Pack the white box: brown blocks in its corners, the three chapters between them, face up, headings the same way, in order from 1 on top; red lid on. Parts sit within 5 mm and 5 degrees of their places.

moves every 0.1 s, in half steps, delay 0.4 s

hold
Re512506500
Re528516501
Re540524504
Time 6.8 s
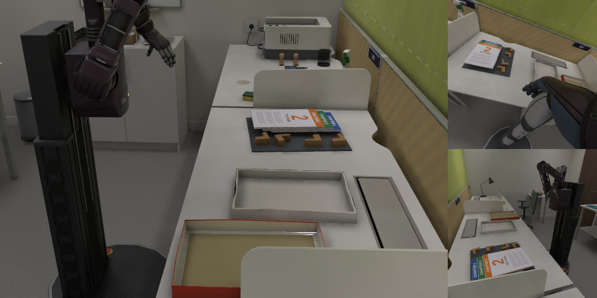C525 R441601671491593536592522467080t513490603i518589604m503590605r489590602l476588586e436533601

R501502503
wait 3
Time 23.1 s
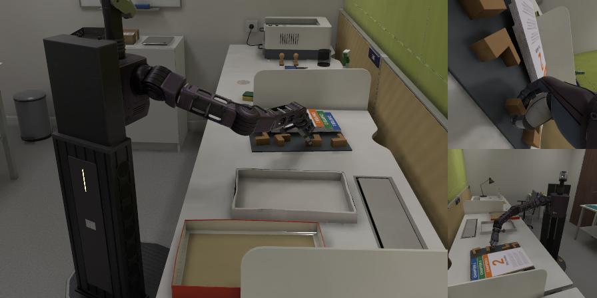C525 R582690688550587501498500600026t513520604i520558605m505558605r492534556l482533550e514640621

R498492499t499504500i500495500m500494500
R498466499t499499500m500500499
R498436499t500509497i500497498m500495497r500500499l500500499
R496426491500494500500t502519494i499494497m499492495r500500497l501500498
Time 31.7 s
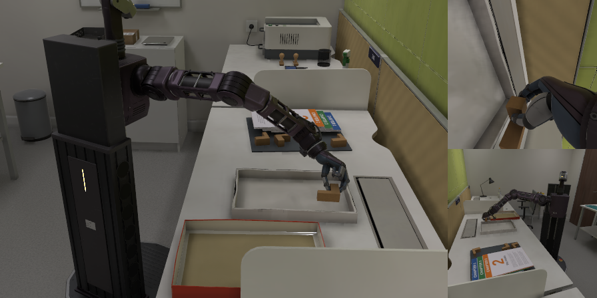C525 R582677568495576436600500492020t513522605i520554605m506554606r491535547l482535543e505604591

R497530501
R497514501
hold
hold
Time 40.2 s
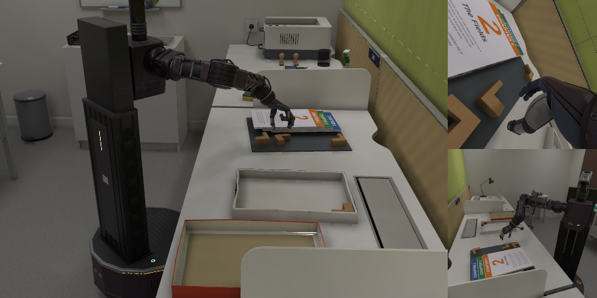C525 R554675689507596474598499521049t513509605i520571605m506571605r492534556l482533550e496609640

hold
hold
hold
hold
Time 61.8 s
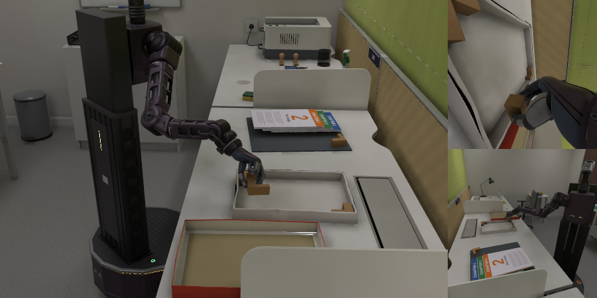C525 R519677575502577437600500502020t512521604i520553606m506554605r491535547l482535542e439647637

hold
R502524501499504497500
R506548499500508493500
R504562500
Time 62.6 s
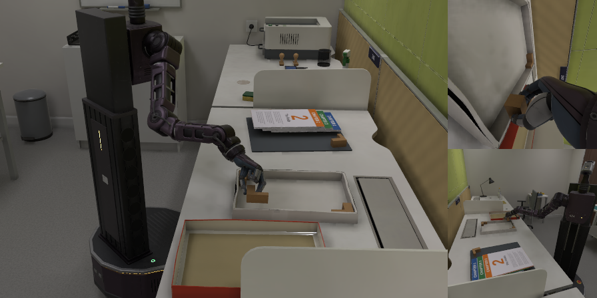C525 R519682570495577436599498490020t512521604i520553606m506554605r491535547l482535542e444649639

hold
hold
R495496504504508512500t503518495i498491497m499492496r500501500
R491492506506516525500t501506499i499497499m500497499
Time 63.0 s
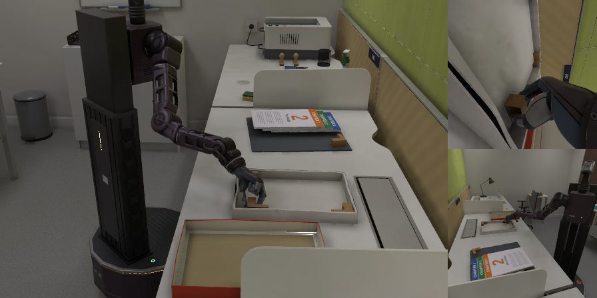C525 R519691570496577436599497489020t512521604i520553606m506554605r491535547l482535542e446651641

R495488508507522530500t500499500i500501500m500501500r500499500
R502486508508522533500t499497500i500503500m500503500r500499500
R507488507508522533500t499496500i500505500m500505500
R511490505508522533500t500489499i500515499m500514500r500500502l500499503
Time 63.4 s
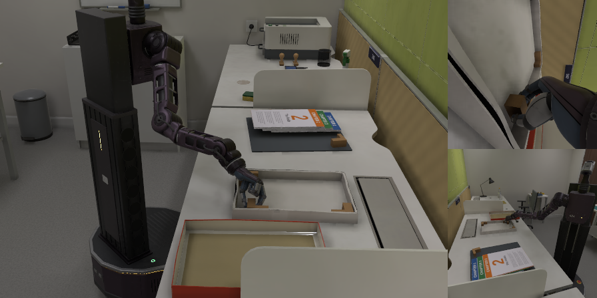C525 R519692570493577437599499488020t512521605i520553606m506554605r491535547l482535542e447651641

R511492505508522533500t500491499i500512499m500511500r500499505
R511492505508520533500t500496500i500507500r500499504l501498505
R511494505509520531500t500501500l500499502
R507494504507520530500r500501503l500500501
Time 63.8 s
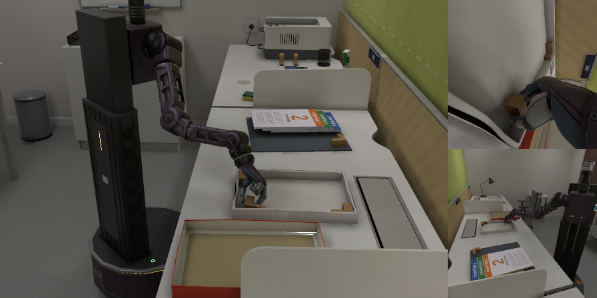C525 R518690572467576444594521474027t512517605i520557606m506557605r491535547l482535542e456648640

R487494502505514519500l500500501
R466496502r500500504
R450500502r500500502l500500501
R450498502l500500501
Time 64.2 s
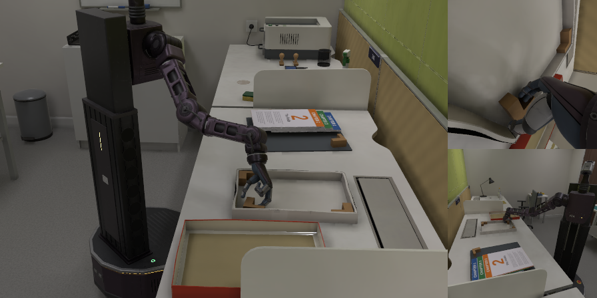C525 R519689572444569454582543463046t512510604i520568605m506568605r492534551l482533547e471640638

R467498496l500500501
R488498493r500499500l501500501
R500498493
Rl501500501
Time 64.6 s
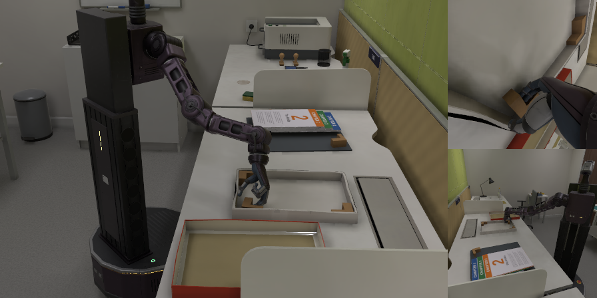C525 R514688572435565459576550459044t512511604i520568606m506568605r492534555l482533548e472639638

hold
hold
R506478509t500497500i500502499m500503500
R512458515
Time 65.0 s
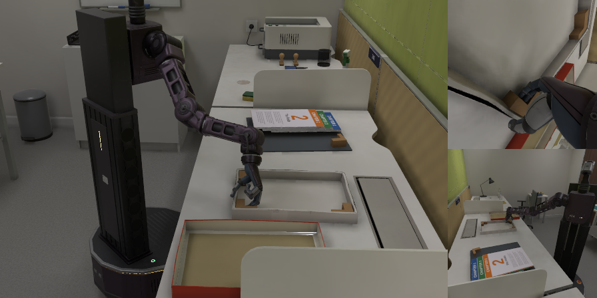C525 R510688571435565460576550459044t512511604i520568606m506568605r492534555l482533549e468640637

R515438514i500502500e496478483
R511432509e481440458
R506448509e483434456
Re491458476
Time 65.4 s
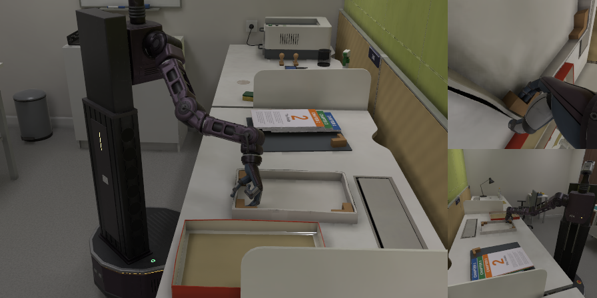C525 R510687571435565459576550459045t512510604i520568605m506569605r492533555l482533550e468639637

hold
hold
hold
R499498502 B500500503
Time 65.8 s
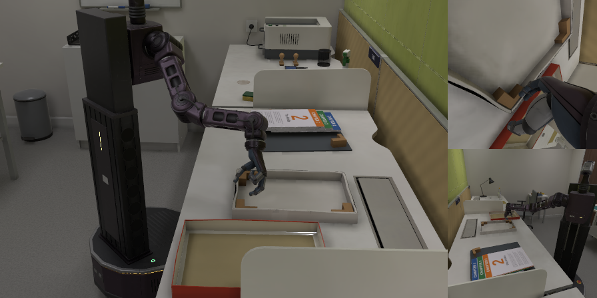C525 R513676573436565459576550459050t512508604i520571605m506571605r492533555l482533550e465631630

B500500513
B501499530
B502499547
B502499560
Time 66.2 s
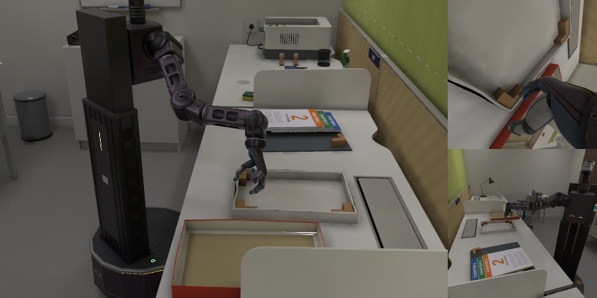C525 R513675573436565459576550459050t512508604i520570605m506571605r492533555l482533550e464630630

B502499566
B502499568
B503499564
B502499555
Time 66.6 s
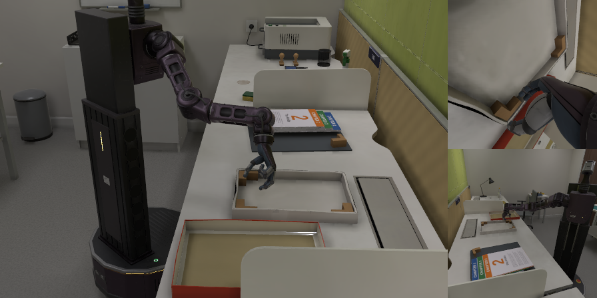C525 R524675582439565455579550465050t512508604i520570605m506571605r492533555l482533550e471630635

B501499540
B501499523
hold
hold
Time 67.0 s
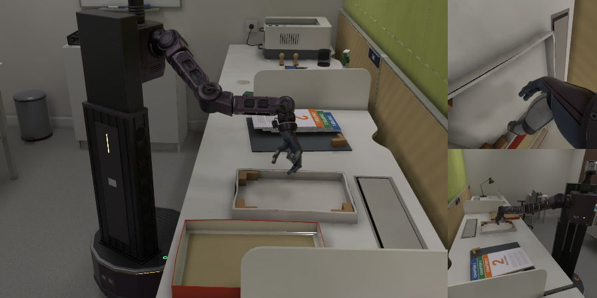C525 R548675607449565444584550481050t512508604i520570605m506571605r492533555l482533550e487630650

hold
hold
hold
R519496530509518482500e512490503
